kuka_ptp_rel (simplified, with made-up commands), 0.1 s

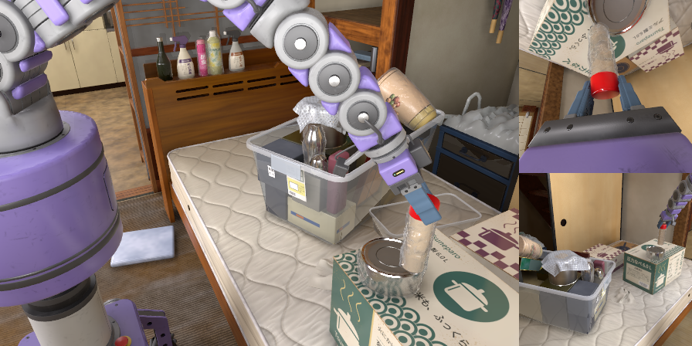R joints 31 21 7 18 -10 4 2, 622 -475 446, 46 -34 -82, 61 79 1, 45. Torso joints 78. Base. Camera 127 -857 827, 38 79 -48, 89 -46 -4

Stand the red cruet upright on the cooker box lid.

PTP_REL {A1 -1.02, A2 0.88, A3 1.50, A4 -1.20, A5 1.18, A6 0.64, A7 -2.03}
GRIP(39.2)
